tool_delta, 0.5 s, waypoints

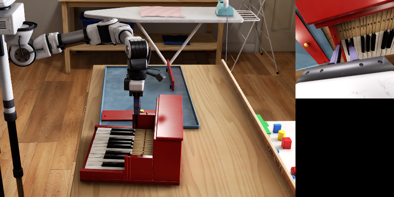R -28 713 1516, 0 100 0, -5 0 -100, 24. Base. Camera 843, 1 40 91, 100 -1 0

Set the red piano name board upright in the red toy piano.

R544308492500499444500
